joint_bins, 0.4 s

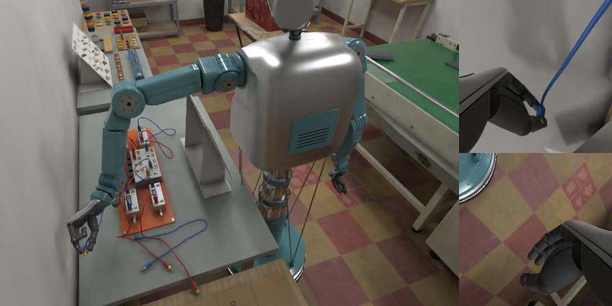R joints -14 14 -1 34 0 -23 1, -22 -415 569, -68 -22 -70, 73 -11 -67, 25, tips 15 27 124, 21 67 125, 4 67 126. L joints 19 90 -118 74 -125 59 -77, -198 758 982, -93 3 -37, 2 -99 -13, 2, tips 12 -36 124, 16 -59 125, 7 -45 63. Torso joints 435. Base. Camera -797 554 1795, 69 -28 -67, -36 -93 2

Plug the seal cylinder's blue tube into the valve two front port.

129 128 128 126 128 129 128 67 128 128 128 128 128 128 128 128 128 153 174 150 161 167 170 90 0 129 122 126 129 132 126 128 128 128 128 128 128 128
